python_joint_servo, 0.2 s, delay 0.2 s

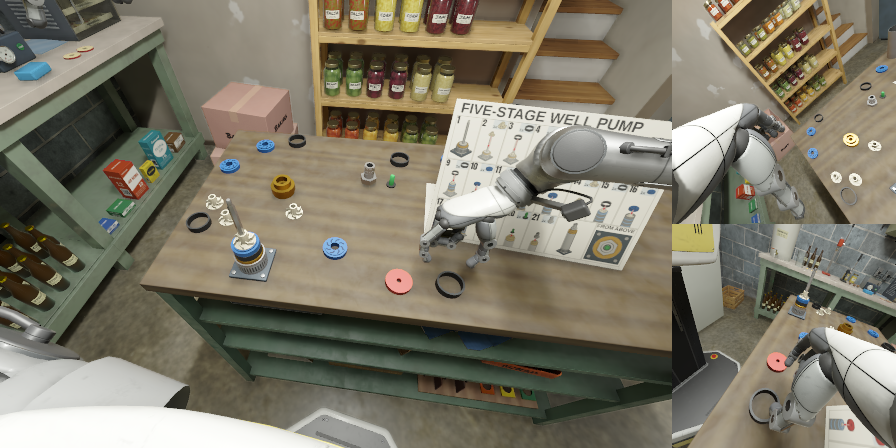R joints 81 62 -80 121 124 -52 -30, 462 -93 70, -29 -2 -96, -12 99 1, 40, tips 13 12 129, 16 90 131, 7 47 80, -11 43 71. L joints 8 107 33 116 103 -87 37, 474 466 414, 0 0 -100, -100 0 0, 104, tips 9 10 133, 25 -112 135, 6 -113 135, -11 -113 131. Torso joints 676. Base. Camera 129 23 511, 62 18 -76, 28 -96 0
right.servo_j([1.409, 1.077, -1.395, 2.112, 2.164, -0.911, -0.525])
right.gripper.move(0.040)
right.move_thumb(0.013, 0.012, 0.129)
right.move_index(0.016, 0.090, 0.131)
right.move_middle(0.007, 0.047, 0.080)
right.move_ring(-0.011, 0.043, 0.071)
left.servo_j([0.146, 1.861, 0.573, 2.028, 1.800, -1.515, 0.639])
left.gripper.move(0.104)
left.move_thumb(0.009, 0.010, 0.133)
left.move_index(0.025, -0.112, 0.135)
left.move_middle(0.006, -0.113, 0.135)
left.move_ring(-0.011, -0.113, 0.131)
torso.move(0.676)
base.move(0.000, 0.000, 0.000)

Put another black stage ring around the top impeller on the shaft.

right.servo_j([1.339, 1.056, -1.400, 2.089, 2.151, -0.987, -0.673])
right.gripper.move(0.041)
right.move_index(0.017, 0.090, 0.131)
left.servo_j([0.146, 1.859, 0.574, 2.031, 1.797, -1.516, 0.640])
